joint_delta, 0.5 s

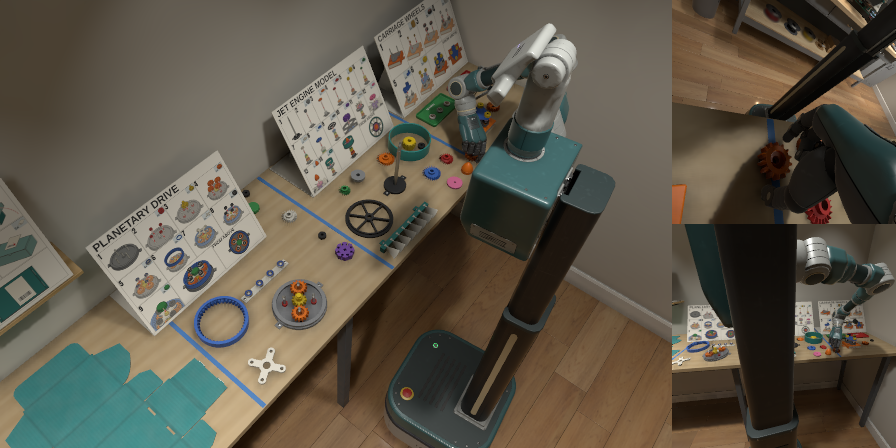R joints 59 79 -101 78 113 -81 -155, 273 -476 22, -1 1 -100, -81 59 1, 39, tips 15 10 124, 15 84 125, 6 44 74, -10 40 66, -21 39 59. Torso joints 827. Base. Camera -81 886 1351, 34 -51 -79, -84 -55 0

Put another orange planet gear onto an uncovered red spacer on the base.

R494494499492502507495495t499506500i500494500m500500500r500501499l500500500
